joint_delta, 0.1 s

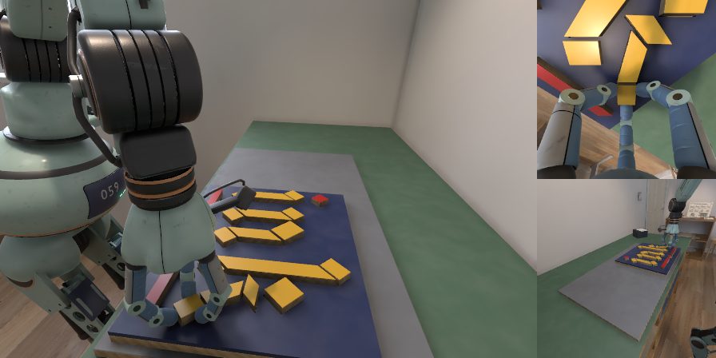R joints 40 39 96 11 39 27, 393 -339 45, 2 2 -100, 26 -97 -1, 25, tips 0 -21 146, 18 11 146, -16 9 145. Torso joints 277. Base. Camera 514 -565 324, -10 90 -43, 99 12 2

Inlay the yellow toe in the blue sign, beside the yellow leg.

R500500500500501500501t500499500i501501499m499501500
